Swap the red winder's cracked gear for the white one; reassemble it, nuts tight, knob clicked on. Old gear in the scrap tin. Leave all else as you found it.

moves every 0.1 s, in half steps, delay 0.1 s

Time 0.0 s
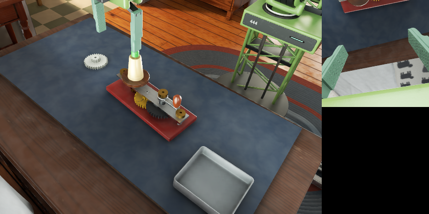C547 R479584381500600500576500435104e559488458

hold
B500500494
B500500482
B500500471
B500500470
B500500482
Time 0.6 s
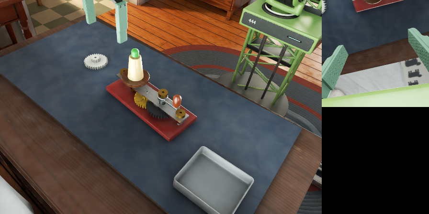C547 R469584392500600500572500431104e555488463

hold
hold
hold
hold
R508504502500486500500
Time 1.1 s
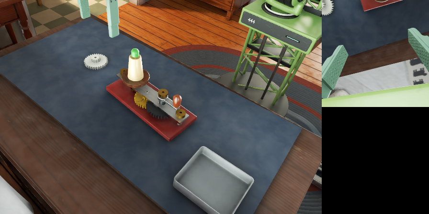C547 R466584396500600500571500429104e552488466

R515510505500468500500
R523516509500450500500
R528520512500438500500
R534522513500430500500
R536520513500426500500
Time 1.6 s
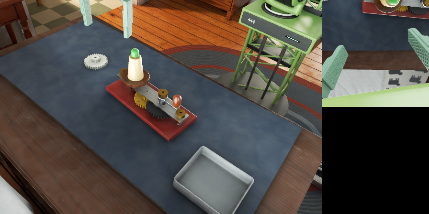C547 R472588398500600500593500464104e555485467

R534524513500426500500
R534524513500426500500
R536522513500424500500
R536522513500426500500
R532522513500432500500
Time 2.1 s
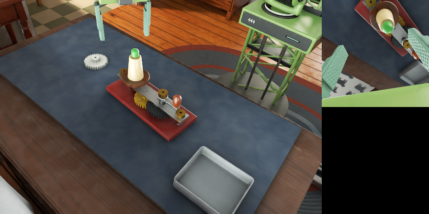C547 R481594401500600500594500533104e560480469

R529520510500438500500
R521514506500454500500
R513508505500470500500
R505504503500484500500
R504500501
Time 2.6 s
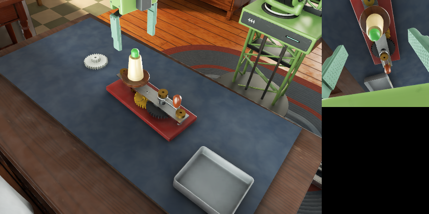C547 R487599403500600500571500570104e563478470

hold
hold
hold
R496518497502502498460
R495538495502502498460
R495552495500500500460
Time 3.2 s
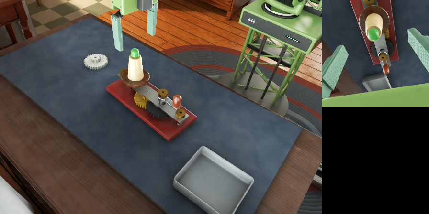C547 R488599403500600500571500571104e562479469

R500548500500500500460
R500544500500500500460
R500536500500500500470
R500518500
R500506500
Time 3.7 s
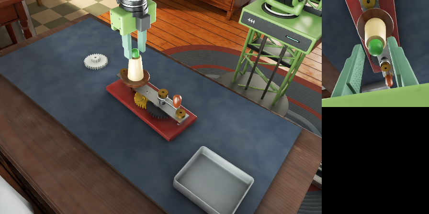C547 R487612403500600500571499570031e558483465

hold
R500500500500500500470
hold
hold
R500500500
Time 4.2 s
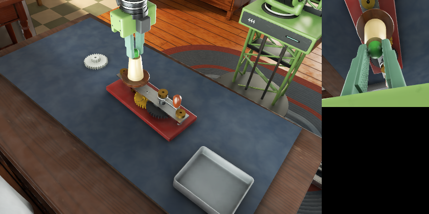C547 R487613403500600500571499570022e558484465

hold
hold
R500494500
R500486500
R500480500
R500476500
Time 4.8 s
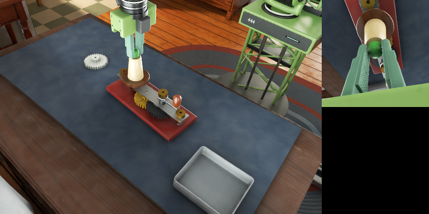C547 R487613403500600500571499570021e558484465

R498486500
R500486500
hold
hold
hold
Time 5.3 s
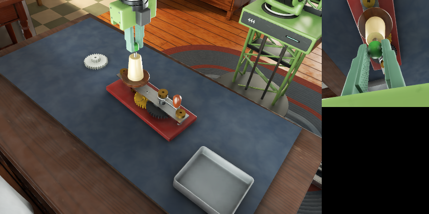C547 R487608403500600500571500570021e560482467

hold
R496488507
R495480515
R490494527
R487524536
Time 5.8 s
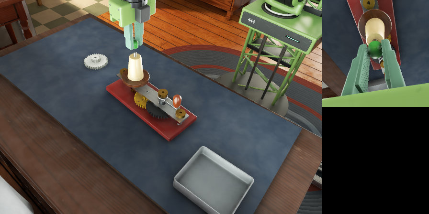C547 R486606404500600500571499570021e560481468

R480546549
R477554561
R476560567
R475564571
R475564571
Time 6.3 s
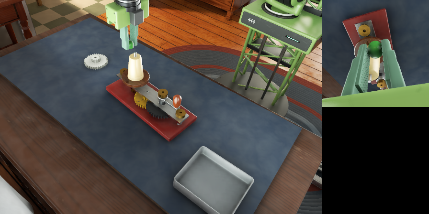C547 R481617418501600500571499570021e554482473

R475566571
R476570567
R480570557
R486572538
R494570519
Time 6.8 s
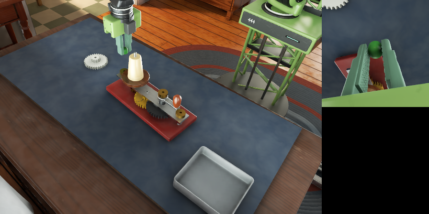C547 R475636436501600500571499570021e542488478

R497558505
R500542502
R500530500
R500522500
R500512500
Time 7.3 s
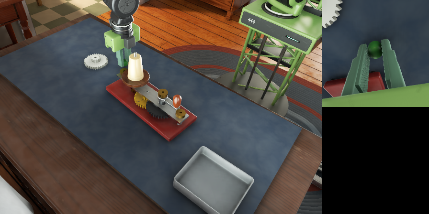C547 R474650439500600500571499570021e536496476

R500502500500500500510
R500498500500500500509
hold
hold
hold
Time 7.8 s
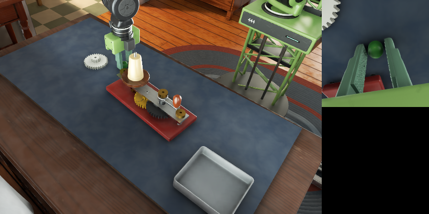C547 R474651439500600500571499570030e535497475

hold
R500480500
R500456500
R500434500
R500426500
R500418498
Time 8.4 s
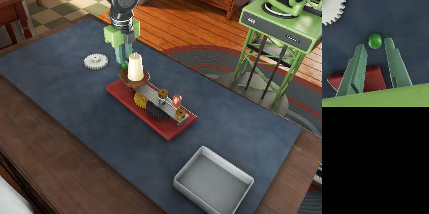C547 R474643439500600500571499570030e539492478

R503418495500500500540
R510424473500500500540
R516428450500500500540
R525442429500500500540
R530456420500500500540
